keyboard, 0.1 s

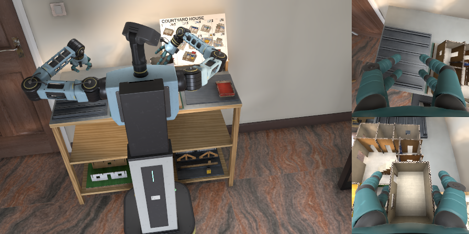R -144 1110 1842, -67 74 -5, -12 -4 99, 112, tips 19 -64 131, 19 64 131, -19 55 134, -19 -54 134. L -579 1046 1685, -15 85 51, 96 0 29, 35, tips 19 26 131, 19 -26 131, -19 -26 131, -19 26 131. Base. Camera 1307, -3 65 76, 100 4 0

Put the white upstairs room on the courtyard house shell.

R> a1 s2
